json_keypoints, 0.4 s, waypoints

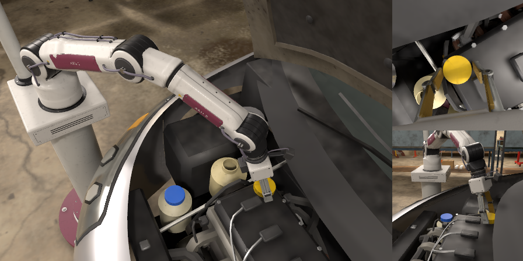R 419 -660 406, 28 -14 -95, -44 -90 0, 75. Camera -57 -956 1229, 39 54 -75, 83 -55 3
{"arm": {"points": [384.6, -644.1, 520.0, 439.4, -617.6, 406.2, 397.9, -703.0, 405.9]}}

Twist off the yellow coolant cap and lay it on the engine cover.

{"arm": {"points": [380.6, -640.7, 534.9, 435.2, -614.8, 420.9, 393.8, -700.2, 421.2]}}
